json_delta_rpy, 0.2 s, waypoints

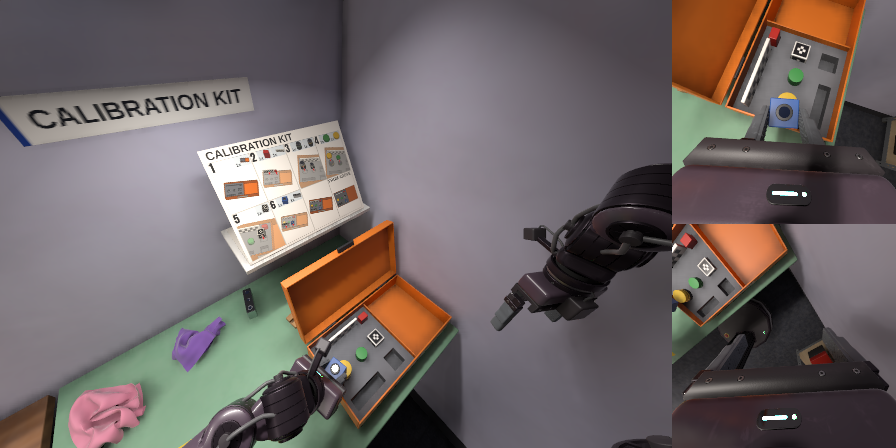R 302 -413 323, 0 0 -100, 0 -100 0, 110. L 332 -37 123, 43 -43 -79, -71 -70 0, 41. Base. Head -9 39. Camera 137 -15 740, 77 -12 -63, -15 -99 0

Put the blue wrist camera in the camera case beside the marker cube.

{"right": {"position": {"x": 0.2, "y": 0.1, "z": 0.0}}, "left": {"position": {"x": -8.3, "y": -37.7, "z": 2.5}, "rotation": {"roll": 0.1, "pitch": 0.1, "yaw": -3.0}, "grip": 0.28}, "base": {"forward": -0.2, "left": 0.0, "turn_left": 0.0}}
